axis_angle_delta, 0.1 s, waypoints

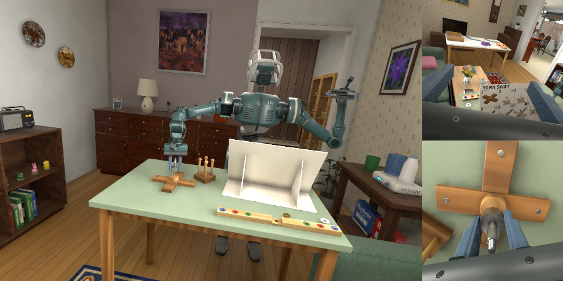R 522 -414 863, -1 0 -100, 33 -94 -1, 33. L 296 383 1288, 90 -44 -7, -44 -90 0, 110. Base. Camera 1486 -140 1264, -97 -10 -24, -13 99 9

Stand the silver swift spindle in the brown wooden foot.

right position: -0.2 -0.1 -1.5; gripper: 0.0
left position: 0.0 0.0 0.0
base: 0.0 0.0 0.0
